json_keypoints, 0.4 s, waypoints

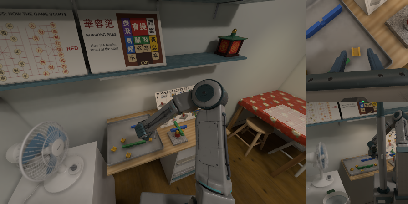R 493 205 95, 53 -11 -84, -21 -98 0, 48. Base. Camera 10 156 745, 80 5 -60, 6 -100 0
{"arm": {"points": [430.0, 218.3, 196.4, 500.0, 237.8, 95.1, 486.0, 171.4, 95.4]}, "base": [0.0, 0.0, 0.000]}

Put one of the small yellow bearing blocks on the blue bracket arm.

{"arm": {"points": [427.9, 228.3, 179.6, 499.9, 245.8, 79.3, 484.4, 179.7, 79.6]}, "base": [0.1, 0.0, 0.000]}
